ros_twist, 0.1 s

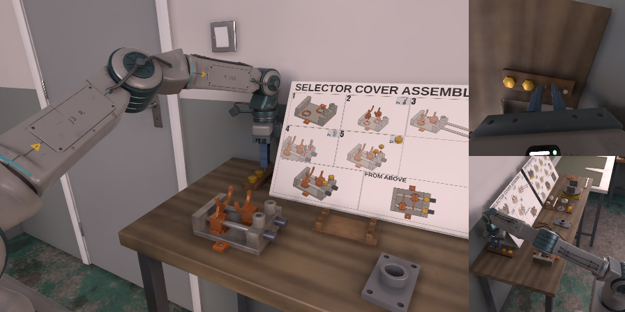R 736 -113 44, 0 0 -100, 98 21 0, 18. Base. Camera -18 -437 373, 82 46 -35, 47 -88 -5

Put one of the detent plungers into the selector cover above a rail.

twist: {linear: {x: 0.009, y: 0.003, z: -0.007}, angular: {x: 0.00, y: 0.00, z: 0.00}}
gripper: {position: 0.018}
cmd_vel: {linear: {x: 0.000, y: 0.000}, angular: {z: 0.00}}
